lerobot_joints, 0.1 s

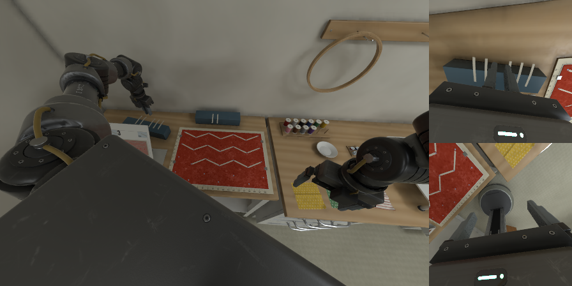R joints 107 24 -93 141 -80 12 -151, 354 -154 1108, 0 0 -100, 0 -100 0, 110. L joints 79 63 -112 44 -63 18 87, 441 720 899, 0 0 -100, 17 -99 0, 16. Torso joints 836. Base. Head 32 56. Camera 111 38 1520, 47 30 -83, 53 -85 0
{"right_j1.pos": 107.1, "right_j2.pos": 23.5, "right_j3.pos": -93.2, "right_j4.pos": 141.4, "right_j5.pos": -79.8, "right_j6.pos": 12.4, "right_j7.pos": -151.5, "right_grip.pos": 100, "left_j1.pos": 78.6, "left_j2.pos": 63.3, "left_j3.pos": -111.9, "left_j4.pos": 44.3, "left_j5.pos": -62.5, "left_j6.pos": 18.3, "left_j7.pos": 86.5, "left_grip.pos": 15, "t1.pos": 836.0, "forward.pos": 0.0, "left.pos": 0.0, "turn_left.pos": 0.0, "pan.pos": 32.0, "tilt.pos": 56.0}

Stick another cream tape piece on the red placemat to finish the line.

{"right_j1.pos": 107.1, "right_j2.pos": 23.5, "right_j3.pos": -93.2, "right_j4.pos": 141.4, "right_j5.pos": -79.8, "right_j6.pos": 12.4, "right_j7.pos": -151.5, "right_grip.pos": 100, "left_j1.pos": 74.8, "left_j2.pos": 65.1, "left_j3.pos": -111.2, "left_j4.pos": 38.8, "left_j5.pos": -58.4, "left_j6.pos": 19.7, "left_j7.pos": 86.1, "left_grip.pos": 15, "t1.pos": 836.0, "forward.pos": 0.0, "left.pos": 0.0, "turn_left.pos": 0.0, "pan.pos": 31.9, "tilt.pos": 56.0}
